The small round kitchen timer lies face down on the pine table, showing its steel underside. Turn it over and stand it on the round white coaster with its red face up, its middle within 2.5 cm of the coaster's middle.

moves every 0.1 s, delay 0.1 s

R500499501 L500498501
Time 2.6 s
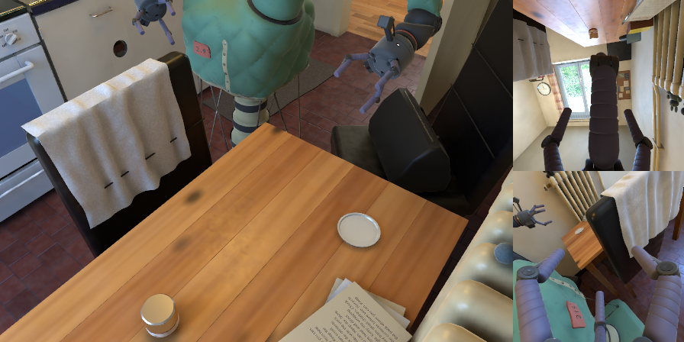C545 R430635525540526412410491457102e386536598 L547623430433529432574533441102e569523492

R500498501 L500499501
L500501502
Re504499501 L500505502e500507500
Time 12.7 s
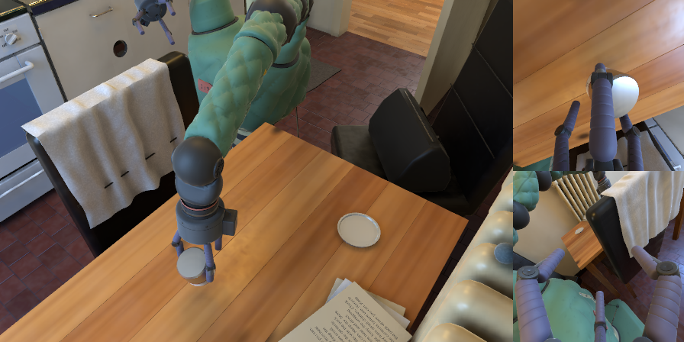C545 R430635525540526412410491457102e419537608 L471670365498600497435497424073e503590446

L532490535516512486500
L530492534515511485500
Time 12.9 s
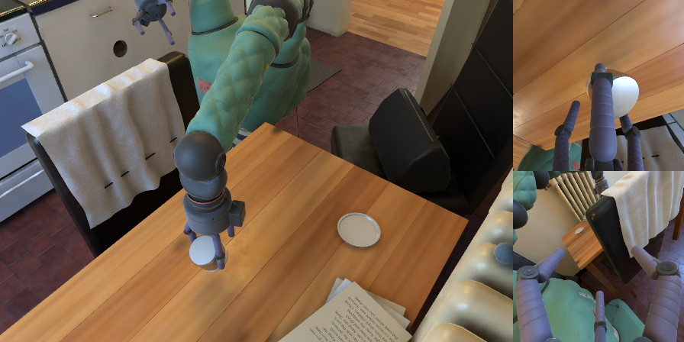C545 R430635525540526412410491457102e419537608 L476668371507600506429509430073e504589446

L529494533514511485500
L528495532514512484500
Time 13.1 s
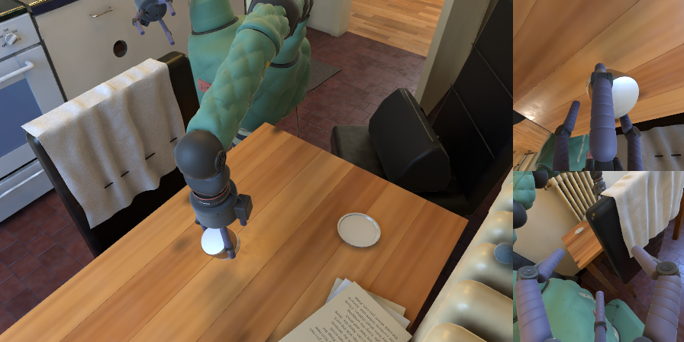C545 R430635525540526412410491457102e419537608 L480668375514598512427518434073e504588447

L527496531513512484500
L525497529513512483500
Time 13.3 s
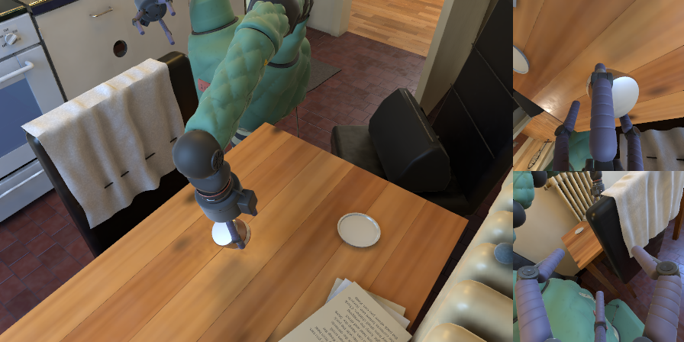C545 R430635525540526412410491457102e419537608 L485668380524595519425530442073e504587447

L524499528512512482500
L522501526512512482500
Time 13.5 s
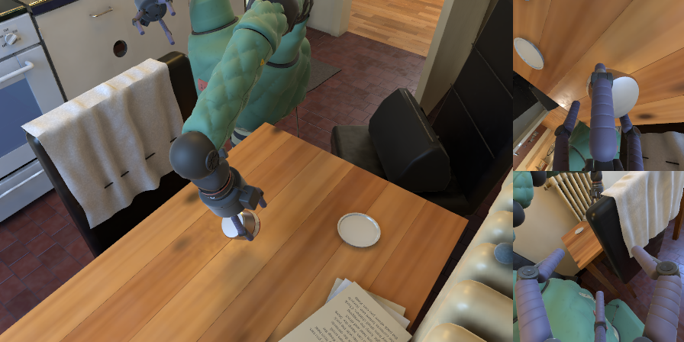C545 R430635525540526412410491457102e419537608 L491667386538589524425545452073e503587447

L521503524511512482500
L518504522510511482500
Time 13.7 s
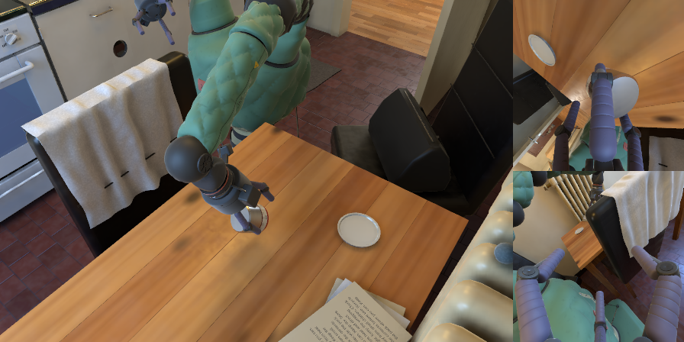C545 R430635525540526412410491457102e419537608 L495668390549583527427556461073e502587448

L516506520509511481500
L514508518508512481500
